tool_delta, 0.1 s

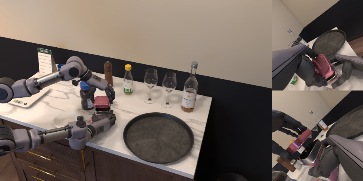R -160 823 1004, -8 17 98, 100 -1 8, 70, tips 16 7 124, 25 93 128, 5 91 125, -15 90 122, -37 89 109. L -161 737 1004, 6 100 0, -100 6 1, 75, tips 16 -4 125, 25 -95 127, 5 -94 125, -15 -92 122, -37 -91 108. Base. Camera 1803, 1 56 83, 100 -1 0

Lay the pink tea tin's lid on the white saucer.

R499499499500500501501t500500500i500500500m500500500r500501500l500501500 L500499493500500500485t503449488i498522501m500521497r500507500l500500500 B500500500
